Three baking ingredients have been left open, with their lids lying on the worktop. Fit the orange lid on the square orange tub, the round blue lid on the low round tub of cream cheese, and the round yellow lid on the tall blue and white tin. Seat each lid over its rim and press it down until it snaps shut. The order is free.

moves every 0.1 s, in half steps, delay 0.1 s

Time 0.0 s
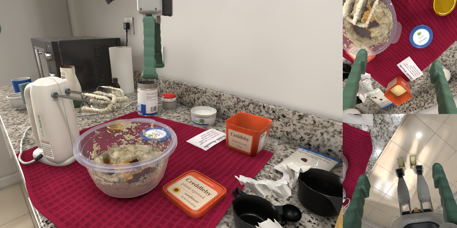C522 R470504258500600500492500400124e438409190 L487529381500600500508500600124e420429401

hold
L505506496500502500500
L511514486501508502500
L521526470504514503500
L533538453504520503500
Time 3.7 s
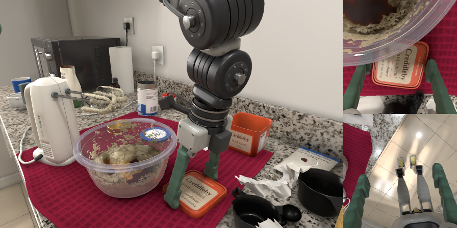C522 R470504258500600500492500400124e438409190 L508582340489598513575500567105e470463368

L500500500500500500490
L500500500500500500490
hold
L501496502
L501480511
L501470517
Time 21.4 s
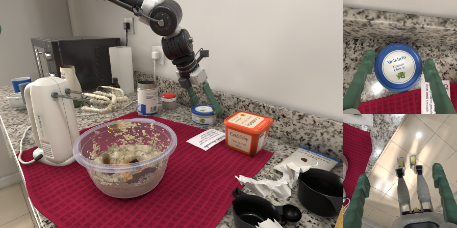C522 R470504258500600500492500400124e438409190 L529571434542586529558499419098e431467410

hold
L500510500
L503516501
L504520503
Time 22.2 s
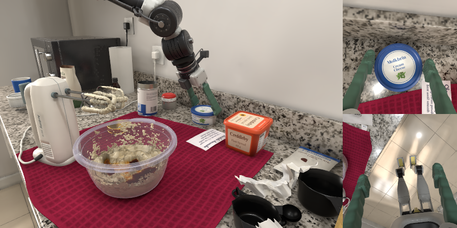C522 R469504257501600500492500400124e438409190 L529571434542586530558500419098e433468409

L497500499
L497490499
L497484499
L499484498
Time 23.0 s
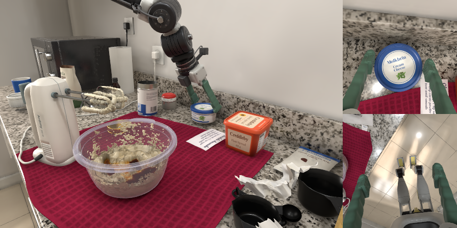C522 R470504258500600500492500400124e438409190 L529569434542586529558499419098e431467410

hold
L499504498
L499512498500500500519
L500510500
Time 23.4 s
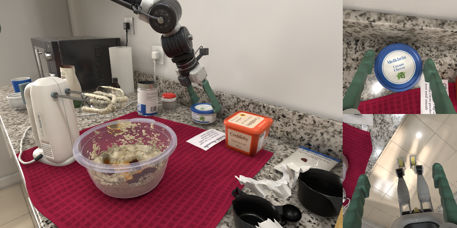C522 R470504258500600500492500400124e438409190 L529570434542586529558499419097e431467410

L500506500
hold
L497498499
L498486501
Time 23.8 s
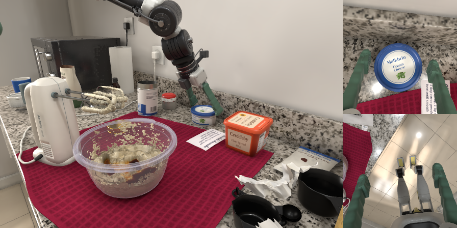C522 R470504258500600500492500400124e438409190 L529571434542586529558499419116e431467410

L493476499
L470476492500504500500
L441484488500510500500e423518539
L419496483500512500500
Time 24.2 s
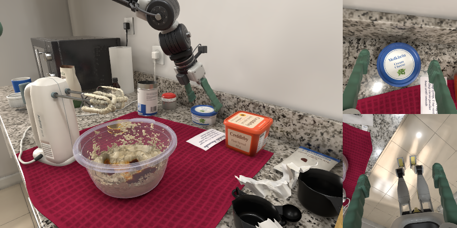C522 R470504258500600500492500400124e438409190 L526567433542586528557499418117e427466412

L408508479500514500500
L409514477498514501500
L413516475499514503500e393588522
L411512476501514502500e393586509
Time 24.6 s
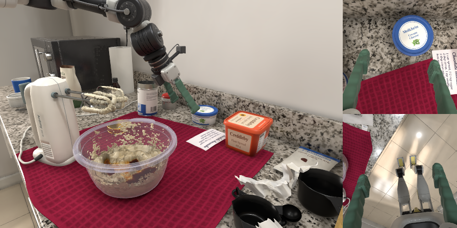C522 R470504258500600500492500400124e438409190 L507568429545586524549499413117e402479421

L406510478501516502500e390588497
L402510480499518503500e389586486
L404508479498518501500e396572476
L402510480499516503500
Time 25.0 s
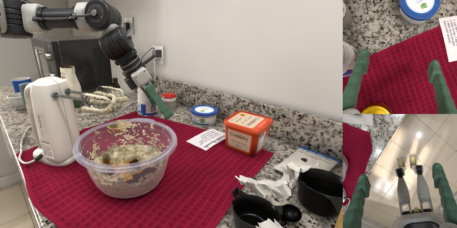C522 R470504258500600500492500400124e438409190 L487570423547586519537499407117e378499420

L402510480501512502486
L408510484501508502500e406522469
L416510487499506503500e415498474
L434506492e436498477
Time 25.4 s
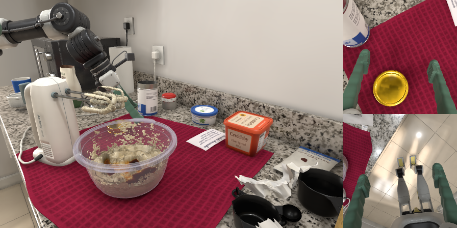C522 R470504258500600500492500400124e438409190 L466572419549586514528500404110e356509413

L458504496
L479504497
hold
L500502500500500500500
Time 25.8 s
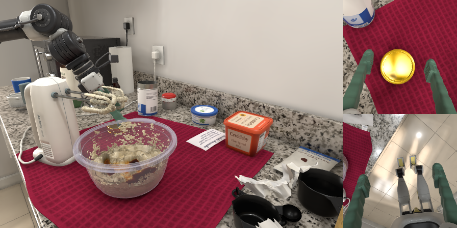C522 R470504258500600500492500400124e438409190 L455573418548587513527500404103e346510409

hold
L500500500500500500490
L501506502
L501514502
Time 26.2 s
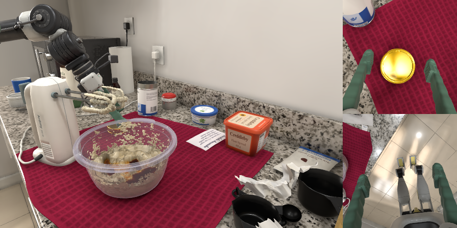C522 R470504258500600500492500400124e438409190 L455573418548587513527500404103e346510409

L501520502
L500524500
L500522500
L500520500
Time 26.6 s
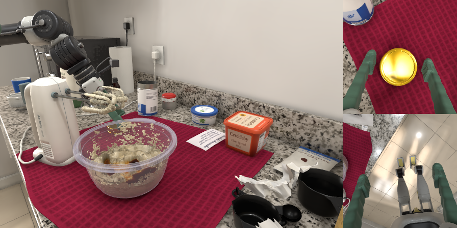C522 R470504258500600500492500400124e438409190 L456577418548587513527500404093e346511408

L501512502
hold
hold
L499500498500500500460
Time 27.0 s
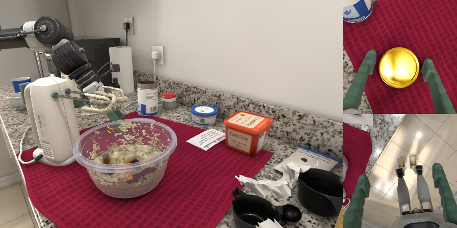C522 R470504258500600500492500400124e438409190 L456580418548587513527500404093e345513408

L499500498500500500460
L500500500500500500460
L500500500500500500490
L500500500500500500490
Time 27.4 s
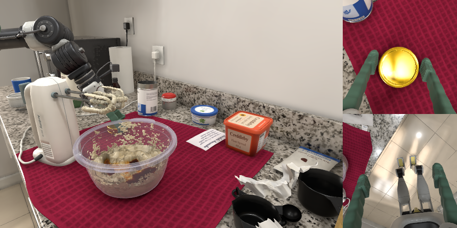C522 R470504258500600500492500400124e438409190 L456580418548587513527500404084e345513408

L500500500500500500490
L500498500
L500490500
L500480500
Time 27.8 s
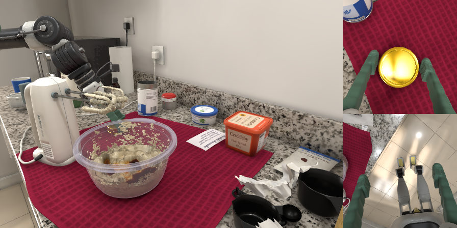C522 R470504258500600500492500400124e438409190 L456579418548587513527500404084e345513408

L500466500
L501454502e502468514
L500458500e503458516
L500470500e502466513
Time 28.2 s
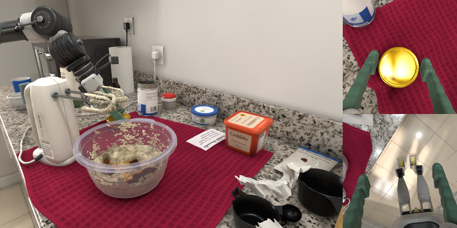C522 R470504258500600500492500400124e438409190 L456572418548586513527500404084e346509410

L500482500e501482506
Le499492503
hold
hold
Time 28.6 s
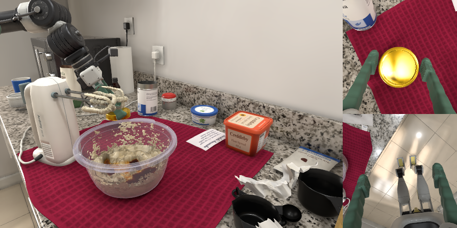C522 R470504258500600500492500400124e438409190 L455568418548587513527500404084e346504411

L503492507
L507478514
L513462527498500501500e518476514
L516450539497500504500e526450523
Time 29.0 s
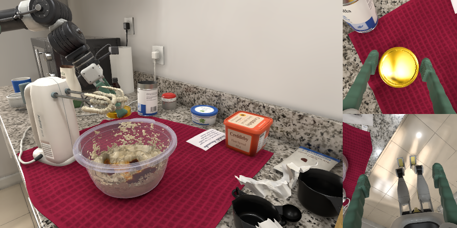C522 R470504258500600500492500400124e438409190 L456566419548587513527500404084e347503412

L521438545496500506500e537448527
L525432548496500506500e550458525
L524432546497500504500e542454522
L521442539497500504500e535456517
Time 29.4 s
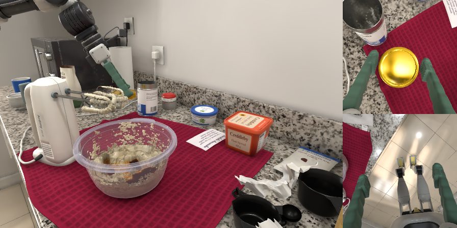C522 R470504258500600500492500400124e438409190 L461552429546588510526497404084e355493417

L516458528
L509472518
L504486509
hold
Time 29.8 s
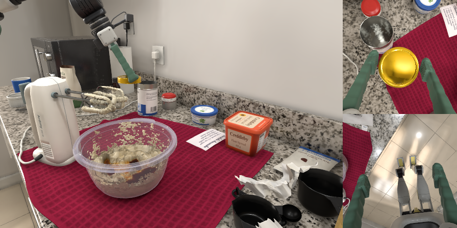C522 R470504258500600500492500400124e438409190 L464543435544589509526496404084e361487419

hold
hold
L506502513500500496500
L516502528503500492500
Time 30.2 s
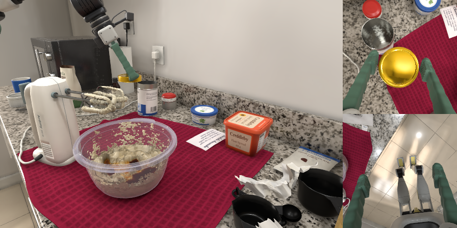C522 R470504258500600500492500400124e438409190 L465542436545589509526497404084e361487420

L529504548502500490500
L540506565501498488500
L541508567503498488500
L537506560505498487500
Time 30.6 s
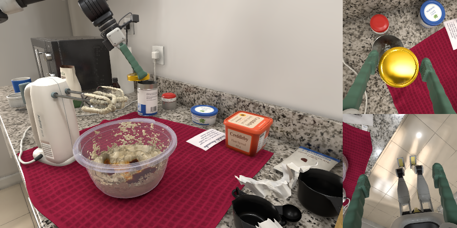C522 R470504258500600500492500400124e438409190 L472543448551585510526495404084e363488420

L525508539505498487500
L511514519
L503516505502500495500e495518498
L502516499e497516499
